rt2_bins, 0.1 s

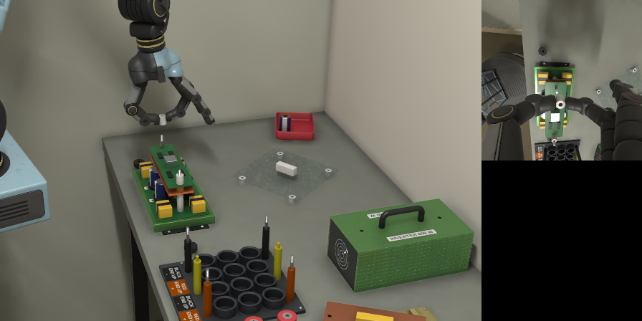R 525 140 154, 12 -2 -99, 97 -22 12, 11, tips 0 -20 158, 30 96 176, 0 14 159, -30 97 176. Base. Camera -179 -1329 922, 46 75 -47, 86 -52 2

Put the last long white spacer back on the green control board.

0 128 128 128 128 128 128 255 128 128 128 128 128 128 128 128 128 128 128 128 128 128 128
